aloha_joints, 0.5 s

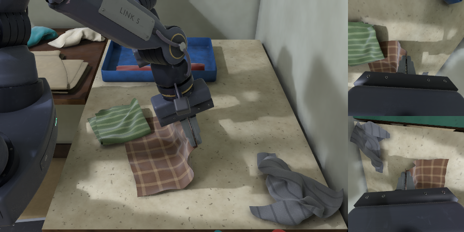R joints -15 33 0 105 -42 38 -53, 507 -137 127, 29 -3 -96, -95 -12 -28, 3. L joints -30 31 -17 112 -28 30 -46, 474 110 126, 29 -3 -96, 95 12 28, 2. Torso joints 488. Base. Camera 398 -712 611, 9 80 -59, 99 -11 0
[-0.527, 0.542, -0.288, 1.946, -0.482, 0.516, -0.809, 0.02, -0.253, 0.573, -0.008, 1.829, -0.738, 0.667, -0.921, 0.02, 0.488, 0.000, 0.000, 0.000]

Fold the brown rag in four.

[-0.611, 0.518, -0.366, 2.060, -0.550, 0.393, -0.703, 0.03, -0.321, 0.544, -0.087, 1.953, -0.856, 0.549, -0.782, 0.03, 0.488, 0.000, 0.000, 0.000]
